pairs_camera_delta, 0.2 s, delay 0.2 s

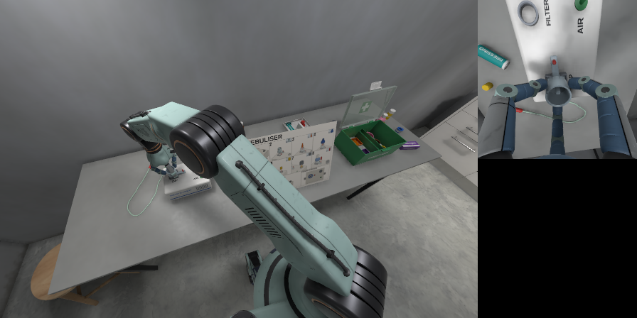R -299 52 701, 6 61 79, -30 77 -57, 40, tips 0 -26 145, 25 14 146, -24 15 145. Base. Camera 730, 0 -57 -82

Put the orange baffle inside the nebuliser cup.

position x=+0 y=-8 z=-12 grip=-1 index index_x=-1 index_y=+0 index_z=+0 middle middle_x=+1 middle_y=+0 middle_z=+0
